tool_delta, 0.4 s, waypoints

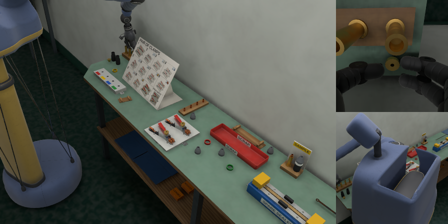R -232 1130 2139, 15 98 9, -55 1 83, 22, tips 0 -23 159, 15 21 161, -15 22 160. Base. Camera 1163, 2 63 78, 100 -2 0

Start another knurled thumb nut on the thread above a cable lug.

R501499515500500500499t500500500i500500500m500500500 B500500500
